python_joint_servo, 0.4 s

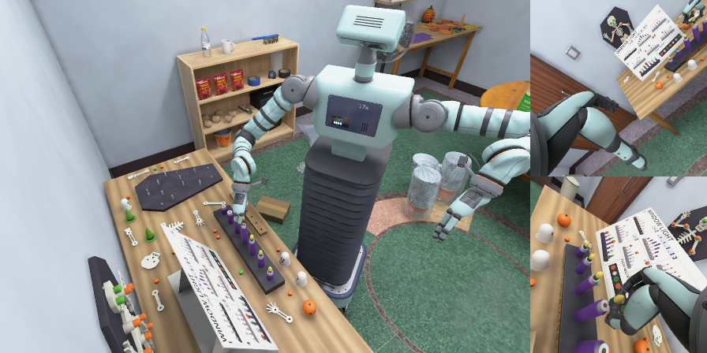R joints 22 40 -20 109 59 -87 45, 485 -237 149, 1 0 -100, 97 25 1, 3, tips 15 26 90, 16 47 92, 5 36 55. L joints 24 98 -11 118 115 -68 29, 419 350 372, 0 0 -100, -91 42 0, 81, tips 13 10 103, 18 -89 104, 3 -90 105. Torso joints 329. Base. Camera 1057 179 957, -67 -37 -65, -47 88 -2
right.servo_j([0.383, 0.692, -0.342, 1.898, 1.027, -1.521, 0.794])
right.gripper.move(0.003)
right.move_thumb(0.015, 0.026, 0.090)
right.move_index(0.016, 0.047, 0.092)
right.move_middle(0.005, 0.036, 0.055)
left.servo_j([0.423, 1.716, -0.187, 2.057, 2.014, -1.190, 0.498])
left.gripper.move(0.081)
left.move_thumb(0.013, 0.010, 0.103)
left.move_index(0.018, -0.089, 0.104)
left.move_middle(0.003, -0.090, 0.105)
torso.move(0.329)
base.move(0.000, 0.000, 0.000)

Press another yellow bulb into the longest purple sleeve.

right.servo_j([0.378, 0.691, -0.343, 1.898, 1.021, -1.513, 0.790])
right.gripper.move(0.000)
right.move_thumb(0.015, 0.031, 0.089)
right.move_index(0.016, 0.043, 0.090)
